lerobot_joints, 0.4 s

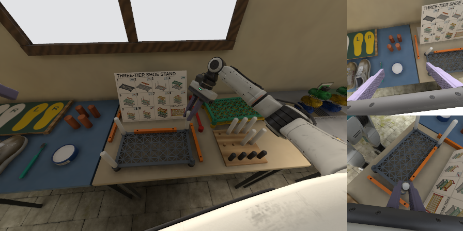R joints 57 36 -44 73 87 -101 -79, 511 -191 152, -17 47 -87, 95 32 -1, 21. L joints -16 117 38 103 112 -78 18, 479 368 419, 41 -7 -91, -18 -98 0, 128. Torso joints 396. Base. Head -15 47. Camera 147 -21 584, 66 -18 -73, -26 -97 0
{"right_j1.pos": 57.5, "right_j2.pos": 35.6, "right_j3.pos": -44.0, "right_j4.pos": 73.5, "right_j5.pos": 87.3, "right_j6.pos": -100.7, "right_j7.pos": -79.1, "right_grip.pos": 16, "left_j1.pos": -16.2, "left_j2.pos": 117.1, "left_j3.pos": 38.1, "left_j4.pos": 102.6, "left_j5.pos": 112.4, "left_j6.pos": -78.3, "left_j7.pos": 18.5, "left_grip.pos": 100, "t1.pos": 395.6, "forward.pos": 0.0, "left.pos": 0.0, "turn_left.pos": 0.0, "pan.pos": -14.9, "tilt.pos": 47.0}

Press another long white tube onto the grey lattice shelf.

{"right_j1.pos": 56.0, "right_j2.pos": 35.5, "right_j3.pos": -44.3, "right_j4.pos": 72.7, "right_j5.pos": 86.5, "right_j6.pos": -99.3, "right_j7.pos": -80.7, "right_grip.pos": 0, "left_j1.pos": -16.2, "left_j2.pos": 117.1, "left_j3.pos": 38.1, "left_j4.pos": 102.6, "left_j5.pos": 112.4, "left_j6.pos": -78.3, "left_j7.pos": 18.5, "left_grip.pos": 100, "t1.pos": 395.6, "forward.pos": 0.0, "left.pos": 0.0, "turn_left.pos": 0.0, "pan.pos": -14.9, "tilt.pos": 47.0}
